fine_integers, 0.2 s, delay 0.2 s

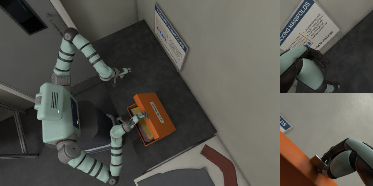R 550 -125 270, 85 22 -47, 46 11 88, 6, tips 13 31 104, 18 50 105, 3 49 105. L 494 190 221, 13 5 -99, -92 -36 -14, 44, tips 12 -11 104, 18 -68 105, 3 -68 105. Base. Camera 542 -350 1319, 1 34 -94, 97 -23 -7
55011,-12526,26972,13908,17840,10693,639,1283,3051,10433,1763,5016,10529,336,4884,10495,49426,19005,22107,-24984,17093,-1248,4391,1224,-1127,10424,1794,-6769,10528,346,-6787,10494,0,0,0

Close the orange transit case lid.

52162,-13251,24450,13197,16823,11556,683,1319,3003,10369,1761,5022,10528,339,4795,10527,49442,19000,22104,-24982,17090,-1234,4373,1234,-1102,10423,1790,-6788,10529,351,-6737,10492,-8,-3,0
